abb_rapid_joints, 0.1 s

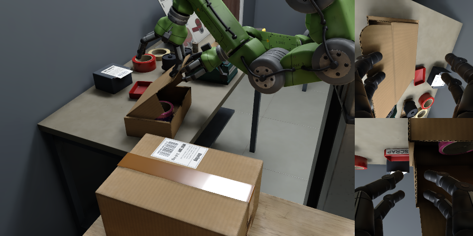R joints -34 -37 14 130 125 68 111, 440 -110 140, 87 -2 -50, 2 100 -1, 31, tips 18 -23 146, 18 24 146, -18 24 147, -18 -24 147. L joints -26 -28 80 81 117 137 -33, 485 50 246, 46 -1 -89, 89 -3 46, 97, tips 18 56 147, 18 -57 146, -18 -57 146, -18 56 147. Torso joints 786. Base. Camera 195 967 665, 21 -81 -55, -97 -22 -5
T_ROB_R: MoveAbsJ [-33.6,-37.1,14.4,130.0,125.2,68.1,111.2], vmax, fine, tool0;
T_ROB_R: g_MoveTo 31.1;
T_ROB_R: Set_thumb [18.4,-23.1,146.0];
T_ROB_R: Set_index [18.4,24.0,146.4];
T_ROB_R: Set_middle [-18.4,23.8,146.6];
T_ROB_R: Set_ring [-18.4,-23.9,146.5];
T_ROB_L: MoveAbsJ [-26.4,-28.4,80.4,80.8,116.5,137.2,-33.5], vmax, fine, tool0;
T_ROB_L: g_MoveTo 97.3;
T_ROB_L: Set_thumb [18.4,56.3,146.8];
T_ROB_L: Set_index [18.4,-57.0,146.1];
T_ROB_L: Set_middle [-18.4,-57.0,146.5];
T_ROB_L: Set_ring [-18.4,56.2,147.1];
Set_torso [786.3];
Set_base [0.0,0.0,0.0];

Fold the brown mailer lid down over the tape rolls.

T_ROB_R: MoveAbsJ [-40.8,-42.3,14.9,135.5,118.2,74.2,114.8], vmax, fine, tool0;
T_ROB_R: g_MoveTo 30.9;
T_ROB_R: Set_index [18.4,24.2,146.4];
T_ROB_R: Set_middle [-18.4,23.5,146.6];
T_ROB_R: Set_ring [-18.4,-24.1,146.5];
T_ROB_L: MoveAbsJ [-26.4,-28.4,80.3,80.8,116.6,137.1,-33.4], vmax, fine, tool0;
T_ROB_L: g_MoveTo 99.1;
T_ROB_L: Set_thumb [18.4,56.5,146.8];
T_ROB_L: Set_index [18.4,-58.7,146.6];
T_ROB_L: Set_middle [-18.4,-57.3,147.3];
T_ROB_L: Set_ring [-18.4,56.6,147.0];
Set_base [0.0,-0.2,0.0];
